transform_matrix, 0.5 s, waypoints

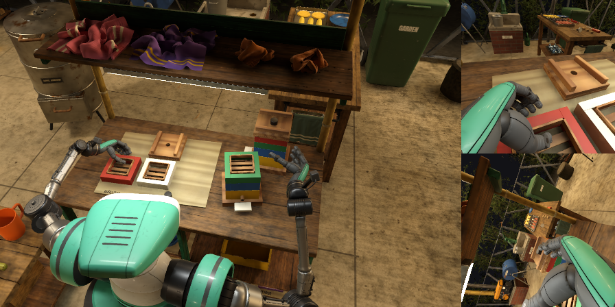R 524 -293 397, 63 77 10, 75 -56 -36, 96, tips 15 -12 123, 21 106 124, 4 106 125, -13 107 122, -28 104 102. L 607 432 49, 8 -64 -77, -99 -11 -1, 44, tips 15 -18 124, 21 -76 125, 4 -77 125, -12 -76 122, -27 -79 109. Base. Camera -303 -376 1264, 65 21 -73, 31 -95 0
right matrix: 0.219 0.749 0.626 0.524 -0.300 -0.559 0.773 -0.293 0.929 -0.357 0.103 0.397; gripper: 0.096; thumb: 0.015 -0.012 0.123; index: 0.021 0.106 0.124; middle: 0.004 0.106 0.125; ring: -0.013 0.107 0.122; little: -0.028 0.104 0.102
left matrix: 0.080 -0.994 0.077 0.607 -0.762 -0.111 -0.638 0.432 0.643 -0.007 -0.766 0.049; gripper: 0.044; thumb: 0.015 -0.018 0.124; index: 0.021 -0.076 0.125; middle: 0.004 -0.077 0.125; ring: -0.012 -0.076 0.122; little: -0.027 -0.079 0.109
base: 0.000 0.000 0.000

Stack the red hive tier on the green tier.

right matrix: 0.218 0.749 0.626 0.524 -0.300 -0.559 0.773 -0.293 0.929 -0.356 0.103 0.397
left matrix: 0.081 -0.994 0.078 0.607 -0.762 -0.112 -0.638 0.432 0.643 -0.008 -0.766 0.041; gripper: 0.035; thumb: 0.015 -0.023 0.124; index: 0.021 -0.072 0.125; middle: 0.004 -0.072 0.125; ring: -0.012 -0.071 0.122; little: -0.027 -0.073 0.109
